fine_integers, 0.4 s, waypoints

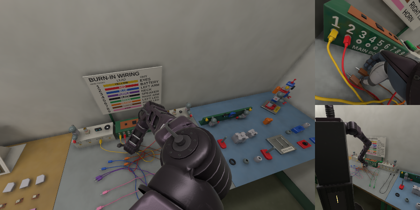R 408 -319 13, 10 3 -99, 29 -96 0, 26, tips 13 20 105, 20 59 105, 5 58 105, -8 33 56, -18 33 50. Base. Head -60 46. Camera 91 -72 794, 35 -60 -72, -87 -50 0
40832,-31943,1277,-30863,-4620,-1675,2617,1273,2002,10468,1992,5915,10538,545,5843,10494,-792,3343,5566,-1772,3299,5024,0,0,0,-10457,8042

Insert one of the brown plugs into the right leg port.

40677,-31714,1109,-30833,-4630,-1662,2586,1264,2020,10460,1988,5905,10535,533,5826,10543,-796,3344,5569,-1776,3324,4996,13,10,2,-10438,8047
